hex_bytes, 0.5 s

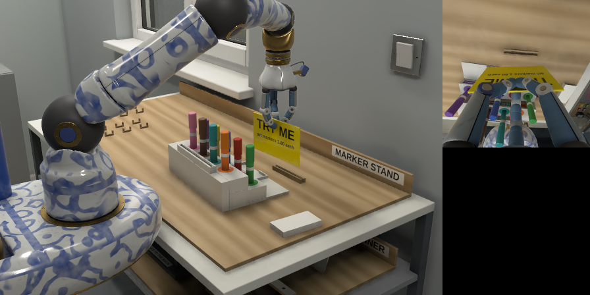R 130 455 1314, 1 100 -1, 15 -1 -99, 0, tips 0 -7 146, 6 3 146, -10 5 146. Base. Camera 612, -1 37 93, 100 2 0

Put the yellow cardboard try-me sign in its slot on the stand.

42D8924337B58128B6FCF800800800800800800800800800800800800
